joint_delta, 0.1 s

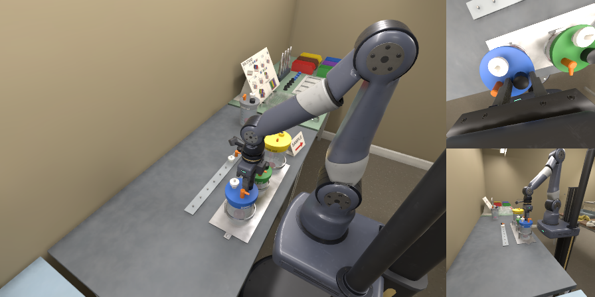R joints -7 10 123 1 48 6, 316 34 1028, -1 1 -100, 1 -100 -1, 39. Torso joints 582. Base. Camera 114 561 1636, 39 -67 -63, -86 -52 2

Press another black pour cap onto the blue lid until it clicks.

R501500500501501498505 B500500500
